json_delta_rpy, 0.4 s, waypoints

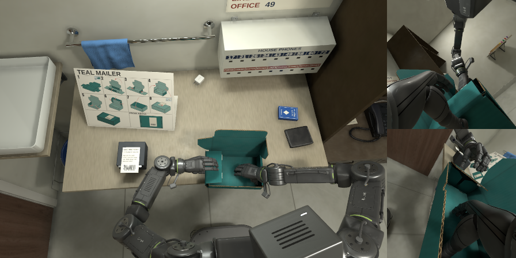R 376 -64 817, -2 -3 -100, 52 86 -4, 81, tips 13 -10 103, 18 89 104, 3 92 106, -11 90 102, -23 87 86. L 406 96 894, -2 -75 -66, 2 66 -75, 65, tips 13 3 103, 17 -75 105, 3 -74 105, -10 -75 102, -23 -75 92. Base. Camera 110 182 2052, 39 -2 -92, -7 -100 -1

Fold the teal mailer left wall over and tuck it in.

{"right": {"position": {"x": 1.0, "y": 0.7, "z": -0.6}, "rotation": {"roll": -0.3, "pitch": 0.4, "yaw": 0.0}, "thumb": {"thumb_x": 0.2, "thumb_y": 0.1, "thumb_z": -0.3}, "index": {"index_x": -0.1, "index_y": 0.1, "index_z": 0.0}, "middle": {"middle_x": -0.3, "middle_y": 3.7, "middle_z": -1.2}, "ring": {"ring_x": 0.0, "ring_y": -0.1, "ring_z": 0.0}, "little": {"little_x": -0.2, "little_y": 1.5, "little_z": 0.0}}, "left": {"position": {"x": 1.0, "y": 0.1, "z": -0.3}, "rotation": {"roll": -0.1, "pitch": 0.0, "yaw": 0.0}, "grip": 0.70, "thumb": {"thumb_x": -0.1, "thumb_y": -8.2, "thumb_z": 0.4}, "index": {"index_x": -0.1, "index_y": -0.2, "index_z": 0.0}, "middle": {"middle_x": 0.0, "middle_y": -0.2, "middle_z": 0.0}, "ring": {"ring_x": 0.0, "ring_y": 0.2, "ring_z": 0.0}, "little": {"little_x": -0.3, "little_y": -1.3, "little_z": -0.7}}, "base": {"forward": 0.1, "left": 0.0, "turn_left": 0.0}}
